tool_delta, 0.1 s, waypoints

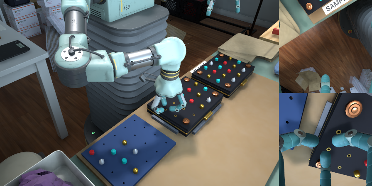R 98 568 586, 0 100 1, 77 0 63, 24, tips 0 -20 132, 17 10 133, -18 10 132. L 354 357 1014, 0 100 0, -70 0 -72, 142, tips 0 82 147, 71 -41 147, -71 -41 147. Base. Camera 661, 0 64 76, 100 -1 0

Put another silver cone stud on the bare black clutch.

R478410499501500512499t500500500i500500500m500500500 L500499500500500500500 B500500501
